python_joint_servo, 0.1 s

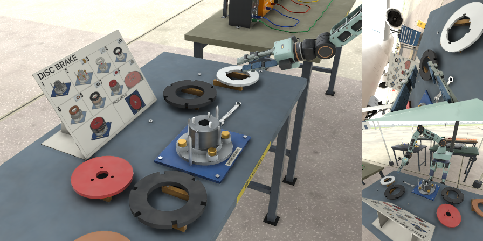R joints 62 60 33 94 -68 -29 72, 700 -304 155, 93 9 -37, -26 -56 -78, 36. Torso joints 396. Base. Camera 274 969 758, 41 -74 -53, -88 -47 -3
arm.servo_j([1.085, 1.040, 0.576, 1.644, -1.181, -0.507, 1.265])
arm.gripper.move(0.036)
torso.move(0.396)
base.move(0.000, 0.000, 0.000)

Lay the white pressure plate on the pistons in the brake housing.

arm.servo_j([1.094, 1.135, 0.471, 1.522, -1.220, -0.648, 1.507])
